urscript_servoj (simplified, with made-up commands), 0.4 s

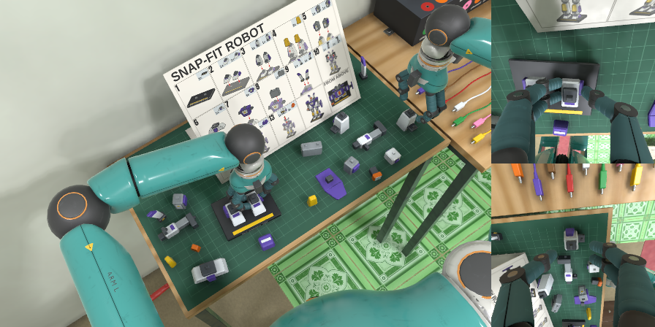R joints 107 98 -73 101 -77 89 20, 492 -400 90, 0 2 -100, -99 -17 0, 49, tips 0 -33 145, 12 32 147, -12 33 146. L joints 125 44 -86 105 -82 81 2, 451 10 28, 0 3 -100, 9 -100 -3, 26, tips 0 20 144, 12 -23 146, -12 -23 146. Torso joints 353. Base. Camera 64 62 898, 48 -6 -88, -34 -93 -12
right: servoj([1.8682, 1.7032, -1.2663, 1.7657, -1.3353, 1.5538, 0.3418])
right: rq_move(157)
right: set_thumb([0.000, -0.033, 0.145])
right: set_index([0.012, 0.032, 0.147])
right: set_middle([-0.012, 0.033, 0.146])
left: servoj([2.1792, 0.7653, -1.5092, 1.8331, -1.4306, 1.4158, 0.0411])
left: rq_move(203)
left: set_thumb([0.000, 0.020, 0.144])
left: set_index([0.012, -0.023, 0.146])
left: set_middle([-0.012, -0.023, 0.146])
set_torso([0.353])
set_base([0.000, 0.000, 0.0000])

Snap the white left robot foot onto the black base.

right: servoj([1.8512, 1.6773, -1.2762, 1.7465, -1.3513, 1.5502, 0.3411])
right: rq_move(174)
right: set_thumb([0.000, -0.028, 0.145])
right: set_index([0.012, 0.027, 0.147])
right: set_middle([-0.012, 0.029, 0.146])
left: servoj([2.1738, 0.7594, -1.5132, 1.8261, -1.4314, 1.4157, 0.0378])
left: rq_move(231)
left: set_thumb([0.000, 0.015, 0.142])
left: set_index([0.012, -0.018, 0.144])
left: set_middle([-0.012, -0.018, 0.144])
set_base([0.000, 0.000, -0.0004])
